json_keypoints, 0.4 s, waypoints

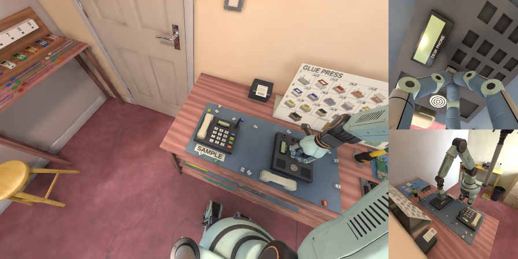R 417 -131 871, 0 0 -100, 0 -100 0, 6, tips 0 -12 146, 8 5 147, -10 5 147. Base. Camera 33 235 1508, 44 18 -88, 38 -92 0
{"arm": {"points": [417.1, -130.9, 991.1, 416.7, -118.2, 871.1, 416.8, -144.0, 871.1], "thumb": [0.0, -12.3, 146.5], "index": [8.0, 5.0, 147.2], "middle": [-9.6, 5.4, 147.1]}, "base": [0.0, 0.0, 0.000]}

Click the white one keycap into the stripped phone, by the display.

{"arm": {"points": [417.3, -130.1, 971.2, 417.3, -120.7, 851.2, 417.2, -140.7, 851.3], "thumb": [0.0, -3.3, 141.8], "index": [-3.0, -1.9, 140.2], "middle": [2.4, -1.6, 140.1]}, "base": [0.0, -0.1, 0.000]}
